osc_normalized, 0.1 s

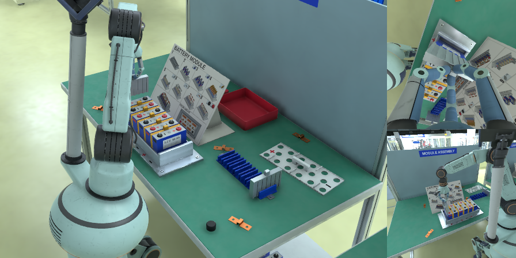R 240 418 237, 0 1 -100, 100 0 0, 8, tips 0 -11 144, 11 6 144, -11 6 145. Base. Camera -502 -1191 1153, 45 70 -56, 84 -54 0

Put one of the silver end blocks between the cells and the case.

[-0.007, 0.013, -0.027, 0.000, 0.000, 0.000, 1.00, 0.000, -0.008, 0.010, 0.000, 0.000, 0.000, 0.000, 0.000, 0.000, 0.000, 0.000, 0.000]
